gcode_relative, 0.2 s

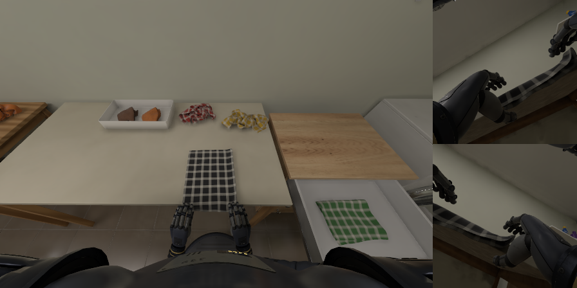R 288 -64 793, 97 22 -9, 8 2 100, 70, tips 15 4 124, 21 90 125, 3 90 125, -13 90 122, -27 92 108. L 287 113 785, 97 -22 -9, -9 2 -100, 71, tips 15 -4 124, 21 -90 125, 4 -90 125, -13 -91 121, -28 -93 108. Base. Head 0 52. Camera 125 0 1469, 62 0 -79, 0 -100 0

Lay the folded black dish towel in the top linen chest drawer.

T1 G91 G1 X10.6 Y2.2 Z-0.1 A0.0 B0.0 C0.0 S70.5
T2 G91 G1 X11.1 Y-1.6 Z-0.1 A0.0 B0.0 C0.0 S71.3
